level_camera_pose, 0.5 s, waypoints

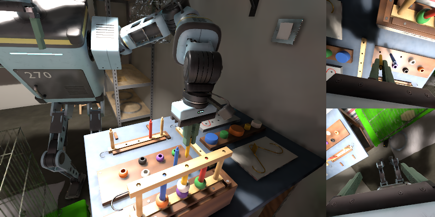R -381 72 441, 0 100 0, -98 0 -18, 110. L 91 294 351, 1 100 -1, -89 0 -45, 10. Base. Camera 1153, 3 48 87, 100 -5 0
R405518360500600500402500482110 L523573338501600499411500455010 B500500500

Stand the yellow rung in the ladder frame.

L500569350500600500411500455007
